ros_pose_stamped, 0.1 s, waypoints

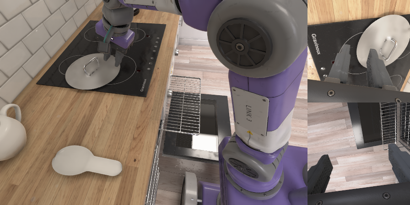R 426 58 1211, 0 0 -100, 0 100 0, 94. L 244 597 1092, 11 35 -93, 18 91 36, 30. Camera -166 368 1426, 60 15 -79, 18 -98 -4
right_pose: {position: {x: 0.4255, y: 0.0577, z: 1.2111}, orientation: {x: 0.000, y: 1.000, z: 0.000, w: 0.000}}
right_gripper: {position: 0.0940}
left_pose: {position: {x: 0.2438, y: 0.5967, z: 1.0924}, orientation: {x: 0.100, y: 0.977, z: 0.182, w: 0.040}}
left_gripper: {position: 0.0301}

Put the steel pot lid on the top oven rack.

right_pose: {position: {x: 0.4255, y: 0.0576, z: 1.2111}, orientation: {x: 0.000, y: 1.000, z: 0.000, w: 0.000}}
left_pose: {position: {x: 0.2598, y: 0.6189, z: 1.0763}, orientation: {x: 0.116, y: 0.970, z: 0.210, w: 0.047}}
